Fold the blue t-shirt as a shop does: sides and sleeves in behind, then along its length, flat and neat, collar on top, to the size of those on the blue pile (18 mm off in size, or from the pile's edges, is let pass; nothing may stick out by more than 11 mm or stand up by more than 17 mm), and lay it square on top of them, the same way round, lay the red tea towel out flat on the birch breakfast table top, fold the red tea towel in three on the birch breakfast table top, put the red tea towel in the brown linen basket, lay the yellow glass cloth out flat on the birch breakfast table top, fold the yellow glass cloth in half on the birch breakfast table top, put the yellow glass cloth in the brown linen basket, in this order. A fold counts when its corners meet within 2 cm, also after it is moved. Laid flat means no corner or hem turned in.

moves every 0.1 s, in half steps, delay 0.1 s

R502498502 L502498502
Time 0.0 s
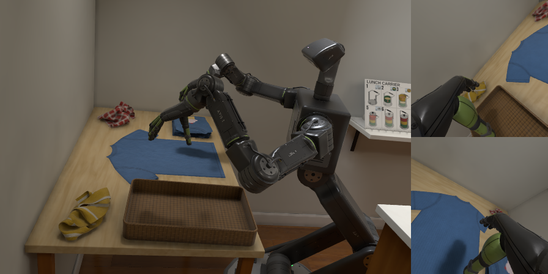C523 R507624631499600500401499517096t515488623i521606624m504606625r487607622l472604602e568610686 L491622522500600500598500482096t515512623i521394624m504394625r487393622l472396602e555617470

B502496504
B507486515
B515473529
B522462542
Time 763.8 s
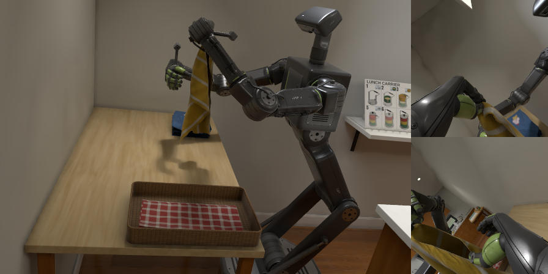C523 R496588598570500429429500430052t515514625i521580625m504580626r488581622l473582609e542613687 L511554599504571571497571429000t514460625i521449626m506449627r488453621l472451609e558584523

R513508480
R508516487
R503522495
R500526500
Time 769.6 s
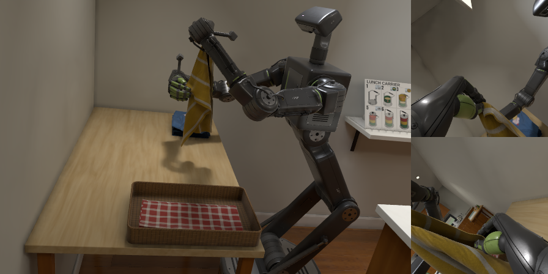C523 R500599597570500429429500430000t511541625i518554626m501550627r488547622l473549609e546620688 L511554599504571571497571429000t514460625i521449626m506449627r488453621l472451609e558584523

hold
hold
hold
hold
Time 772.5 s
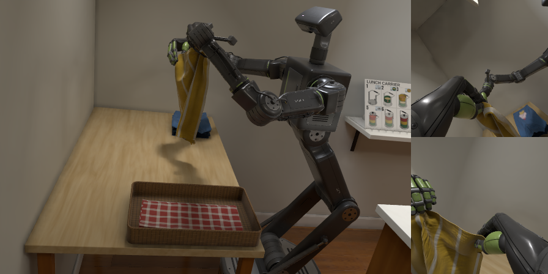C523 R485576620503565424412465467000t512541625i518554626m501549627r488547622l473549609e548593716 L506556592496569572504572431000t514460625i521449626m506449627r488453621l472451609e560586519

R503470506516518524500 L497500492502494500500
R503472504516518524500 L497502492
R505472503516518524500 L497502490502496502500
R505472503516518524500 L495502491502494500500
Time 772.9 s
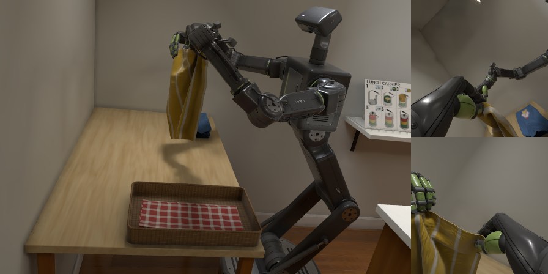C523 R484570623478572434416452475000t512541625i518554626m502549626r488547622l473549609e549588718 L504557590493568573506573432000t514460625i521449626m506449627r488453621l472451609e561587518

R504472501516518524500 L495504491502494500500
R504472501516518524500 L495504493502496502500
R504472501516518524500 L495506491502496502500
R504472499516518524500 L493506491502494500500
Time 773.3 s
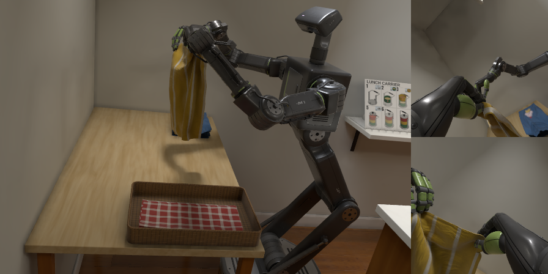C523 R484564624457573447423440480000t512541625i518554626m502549626r488547622l473549609e548584717 L502558588490567574509575434000t514460625i521449626m506449627r488453621l472451609e562589517

R504472497516518524500 L493506491502494500500e505500493
R504474499516518524500 L493506491502494502500
R506474499516518524500 L495506493502496502500
R506476499515516522500 L495508493502496500500
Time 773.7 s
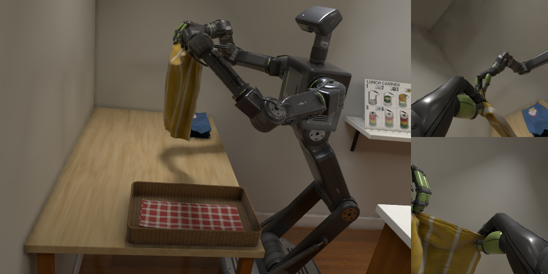C523 R483560624440570460430430482000t512541625i518554626m502549626r488547622l473549609e546581714 L500560587487566574511576435000t514460625i521449626m506449627r488453621l472451609e563589515

R504478499513514518500 L493504493502496500500
R504482499510512515500 L495504495502496500500
R504486499508508511500m503490494 L497502496
R504492499505506507500 L500500498500498502500
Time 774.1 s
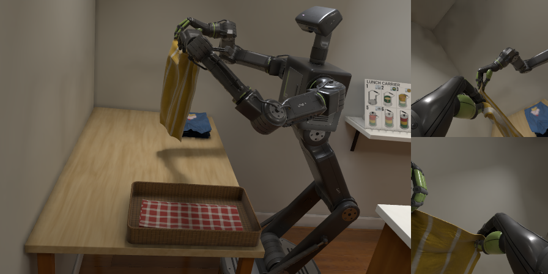C523 R483555624427564474439423482000t512541625i518554626m502549626r488547622l473549609e544578710 L498561585485564575513576437000t514460625i521449626m506449627r488453621l472451609e564591515

hold
R502496502
R502496502
hold
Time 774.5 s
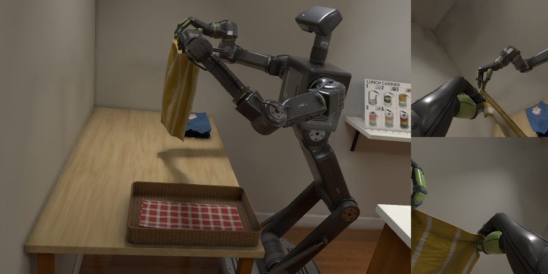C523 R483554624425562478441421482000t512541625i518554626m502549626r488547622l473549609e543577709 L497562585484564575513577437000t514460625i521449626m506449627r488453621l472451609e564591515

hold
hold
hold
L503498504
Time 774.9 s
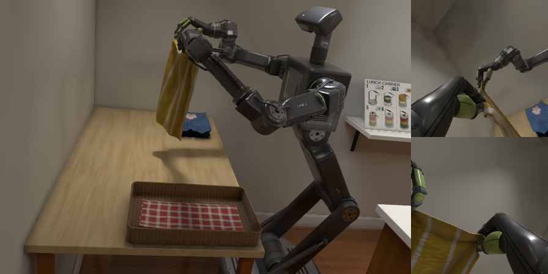C523 R483554624425562477441421482000t512541625i518554626m502549626r488547622l473549609e543577709 L497562585484564575513577437000t514460625i521449626m506449627r488453621l472451609e564591515

hold
hold
hold
L504498499
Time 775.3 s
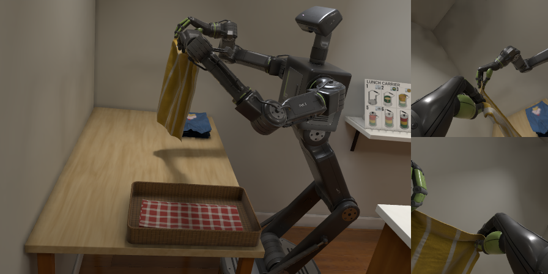C523 R483554624425562477441421482000t512541625i518554626m502549626r488547622l473549609e543577709 L497562585484564575513577437000t514460625i521449626m506449627r488453621l472451609e564591515

hold
hold
hold
L502498502
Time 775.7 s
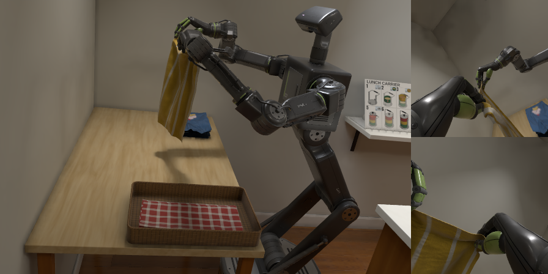C523 R483554624425562477441421482000t512541625i518554626m502549626r488547622l473549609e543577709 L498562585484564575513577437000t514460625i521449626m506449627r488453621l472451609e564591515

hold
hold
hold
hold
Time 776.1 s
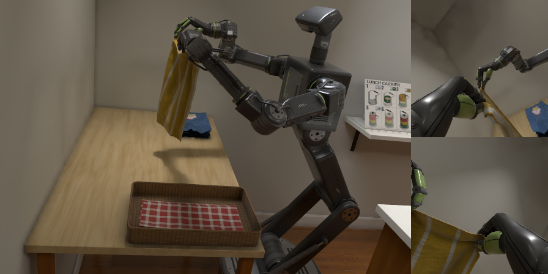C523 R483554624425562477441421482000t512541625i518554626m502549626r488547622l473549609e543577709 L497562585484564575513577437000t514460625i521449626m506449627r488453621l472451609e564591515

hold
hold
hold
hold
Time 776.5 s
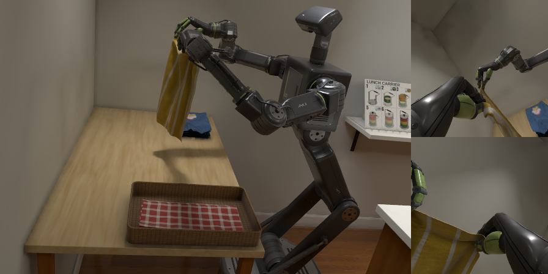C523 R483554624425562477441421482000t512541625i518554626m502549626r488547622l473549609e543577709 L497562585484564575513577437000t514460625i521449626m506449627r488453621l472451609e564591515

hold
hold
hold
hold
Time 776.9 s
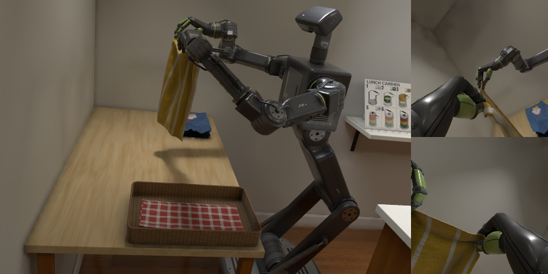C523 R483554624425562477441421482000t512541625i518554626m502549626r488547622l473549609e543577709 L497562585484564575513577437000t514460625i521449626m506449627r488453621l472451609e564591515

hold
hold
hold
hold
hold
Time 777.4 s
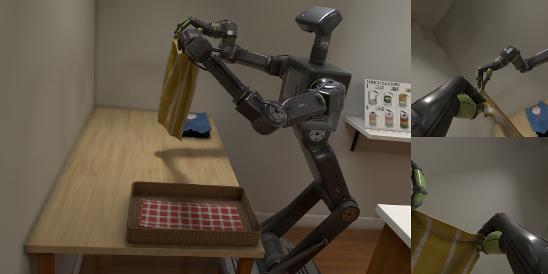C523 R483554624425562477441421482000t512541625i518554626m502549626r488547622l473549609e543577709 L497562585484564575513577437000t514460625i521449626m506449627r488453621l472451609e564591515

hold
hold
hold
hold
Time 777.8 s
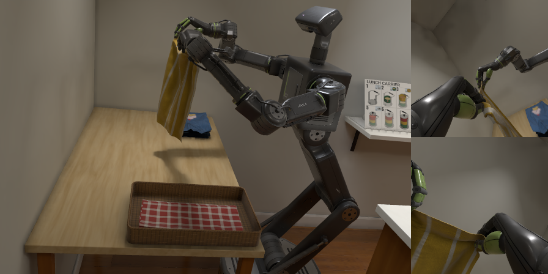C523 R483554624425562477441421482000t512541625i518554626m502549626r488547622l473549609e543577709 L497562585484564575513577437000t514460625i521449626m506449627r488453621l472451609e564591515

hold
hold
hold
L501512506502498498500
L497530510503496495500
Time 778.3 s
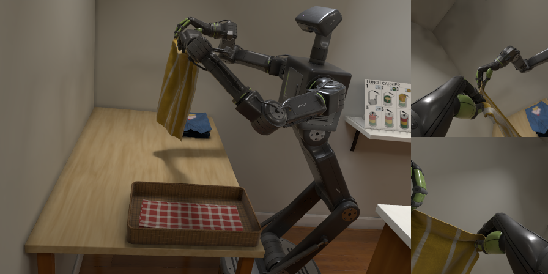C523 R483554624425562477441421482000t512541625i518554626m502549626r488547622l473549609e543577709 L497562585484564575513577437000t514460625i521449626m506449627r488453621l472451609e564591515

L492546517505496493500
L489556522509494491500
L488560528510492486500
L490558528512490484500e510540503
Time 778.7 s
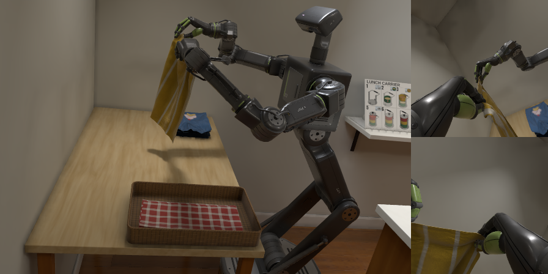C523 R483554624425562477441421482000t512541625i518554626m502549626r488547622l473549609e543577709 L496571588485562577519578441000t514460625i521449626m506449626r488453621l472451609e565598515

L491546524512490486500
L494532517510492488500
L498520512507494491500
L499512508503496493500
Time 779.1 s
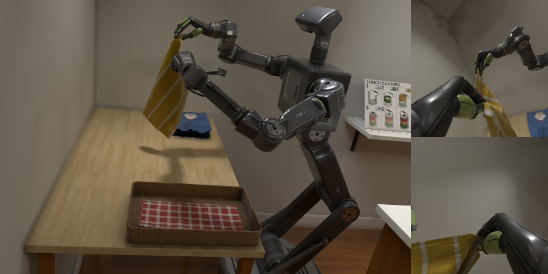C523 R483554624425562477441421482000t512541625i518554626m502549626r488547622l473549609e543578709 L493580593486557581530580448000t514460625i521449626m506449627r488453621l472451609e568606516

L501506504501496496500
hold
hold
hold
